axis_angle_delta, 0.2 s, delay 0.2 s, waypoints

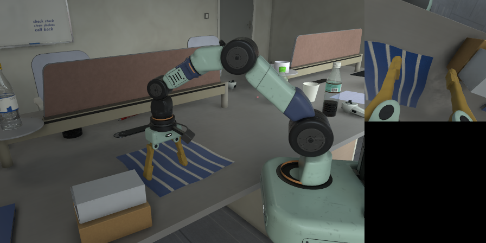R 398 -50 85, 0 0 -100, 68 73 0, 100. Camera 212 584 471, 19 -91 -36, -98 -19 -4

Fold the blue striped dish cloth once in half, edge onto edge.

position: 0.1 0.2 -1.3; rotation: 0.09 -0.61 0.79 0.5; gripper: 6.0
